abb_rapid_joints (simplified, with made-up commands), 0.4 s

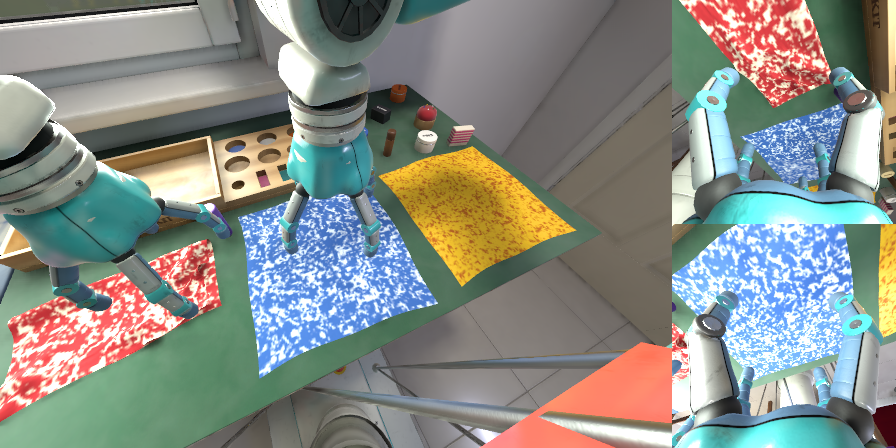R joints 64 33 -85 116 -116 83 77, 309 -90 868, 0 -2 -100, -94 -34 1, 119, tips 0 -67 124, 66 0 123, 0 66 123, -66 0 123. L joints 64 37 -85 117 -116 81 113, 317 111 869, 0 0 -100, 95 32 0, 119, tips 0 66 123, 66 0 124, 0 -66 123, -66 0 123. Torso joints 520. Base. Head -22 55. Camera 143 -27 1103, 53 -21 -82, -37 -93 0
T_ROB_R: MoveAbsJ [64.1,32.5,-84.7,115.5,-115.9,82.7,77.2], v10, fine, tool0;
T_ROB_R: g_MoveTo 119.0;
T_ROB_R: Set_thumb [0.0,-66.7,123.6];
T_ROB_R: Set_index [65.5,0.0,123.4];
T_ROB_R: Set_middle [0.0,65.7,123.1];
T_ROB_R: Set_ring [-65.7,0.0,123.5];
T_ROB_L: MoveAbsJ [63.7,37.0,-84.7,117.2,-115.9,80.6,113.4], v10, fine, tool0;
T_ROB_L: g_MoveTo 118.6;
T_ROB_L: Set_thumb [0.0,66.2,123.4];
T_ROB_L: Set_index [65.6,0.0,123.5];
T_ROB_L: Set_middle [0.0,-65.7,123.1];
T_ROB_L: Set_ring [-65.6,0.0,123.3];
Set_torso [520.1];
Set_base [0.0,0.0,0.0];
Set_head [-22.0,55.0];

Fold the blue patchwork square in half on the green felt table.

T_ROB_R: MoveAbsJ [59.8,44.1,-85.5,122.2,-118.7,79.9,77.1], v200, fine, tool0;
T_ROB_R: g_MoveTo 119.3;
T_ROB_R: Set_thumb [0.0,-66.6,123.6];
T_ROB_R: Set_index [65.9,0.0,123.3];
T_ROB_R: Set_middle [0.0,66.1,123.0];
T_ROB_R: Set_ring [-66.1,0.0,123.4];
T_ROB_L: MoveAbsJ [65.3,26.7,-86.2,110.5,-116.2,81.1,113.6], v150, fine, tool0;
T_ROB_L: g_MoveTo 118.7;
T_ROB_L: Set_thumb [0.0,65.5,123.2];
T_ROB_L: Set_index [65.7,0.0,123.1];
T_ROB_L: Set_middle [0.0,-65.7,123.4];
T_ROB_L: Set_ring [-65.6,0.0,122.9];
Set_torso [520.9];
Set_head [-22.1,54.9];
